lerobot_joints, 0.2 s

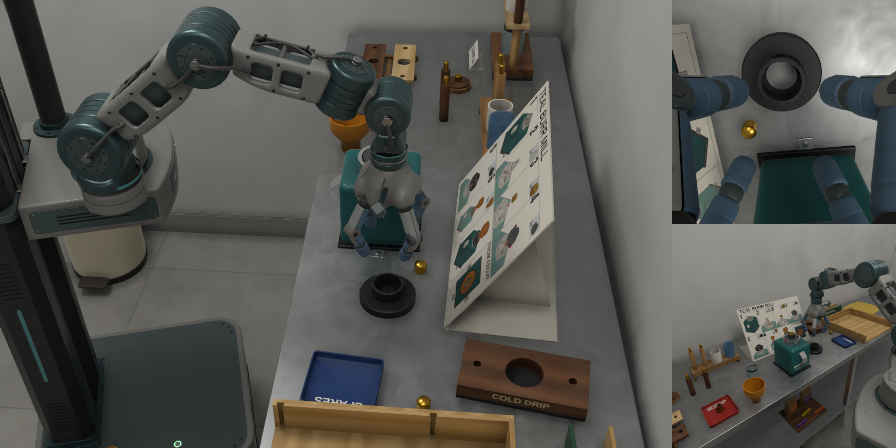R joints 83 -64 42 72 -1 66 -131, 533 -314 141, 0 1 -100, -39 92 1, 76, tips 0 -48 157, 48 0 157, 0 48 157, -47 0 158. Torso joints 586. Base. Camera 288 -1358 1057, 11 76 -64, 98 -17 -3
{"j1.pos": 82.8, "j2.pos": -64.3, "j3.pos": 41.9, "j4.pos": 72.5, "j5.pos": -0.7, "j6.pos": 65.9, "j7.pos": -130.9, "grip.pos": 48, "thumb_x.pos": 0.0, "thumb_y.pos": -47.5, "thumb_z.pos": 157.1, "index_x.pos": 47.8, "index_y.pos": 0.0, "index_z.pos": 157.2, "middle_x.pos": 0.0, "middle_y.pos": 47.7, "middle_z.pos": 157.1, "ring_x.pos": -47.5, "ring_y.pos": 0.0, "ring_z.pos": 157.5, "t1.pos": 585.8, "forward.pos": 0.0, "left.pos": 0.0, "turn_left.pos": 0.0}

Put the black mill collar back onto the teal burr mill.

{"j1.pos": 83.4, "j2.pos": -64.3, "j3.pos": 45.0, "j4.pos": 74.2, "j5.pos": -0.1, "j6.pos": 60.7, "j7.pos": -131.3, "grip.pos": 48, "thumb_x.pos": 0.0, "thumb_y.pos": -48.4, "thumb_z.pos": 156.9, "index_x.pos": 48.5, "index_y.pos": 0.0, "index_z.pos": 157.0, "middle_x.pos": 0.0, "middle_y.pos": 48.4, "middle_z.pos": 156.9, "ring_x.pos": -47.8, "ring_y.pos": 0.0, "ring_z.pos": 157.6, "t1.pos": 585.9, "forward.pos": 0.0, "left.pos": 0.0, "turn_left.pos": 0.0}
